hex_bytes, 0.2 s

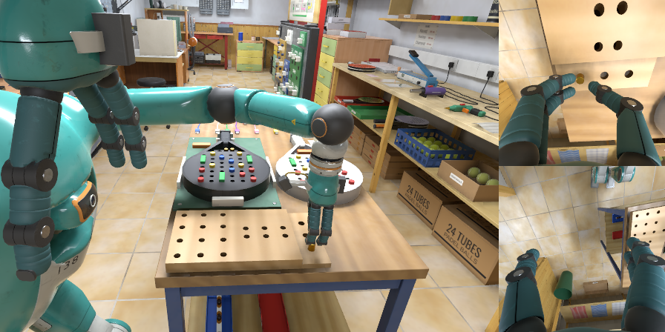R -123 136 220, 0 100 0, 4 0 100, 126, tips 0 -75 146, 12 74 147, -12 74 147. L 149 403 517, 0 100 0, 4 0 100, 18, tips 0 18 145, 12 -17 146, -12 -17 147. Base. Camera 445, 2 44 90, 100 -4 0

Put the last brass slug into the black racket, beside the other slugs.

8008008008008008000008008008008008008008008008007FF7FF873800800800DA6800800800800800800800800800800800800
